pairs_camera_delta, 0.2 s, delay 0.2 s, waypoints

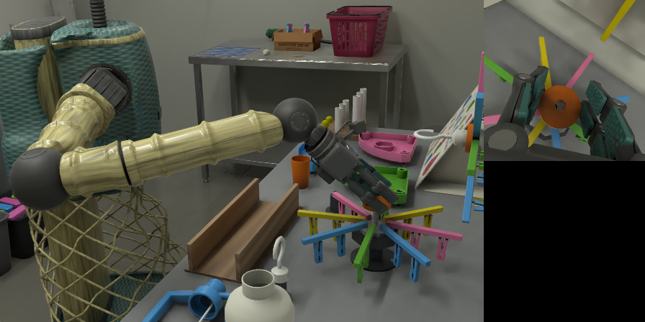R 275 66 1087, 76 62 21, -3 35 -93, 54. Camera 615, -5 -93 -36

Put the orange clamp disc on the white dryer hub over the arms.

position x=+0 y=-4 z=+5 rotation rx=-0.4 ry=+0.0 rz=-0.5 grip=-10
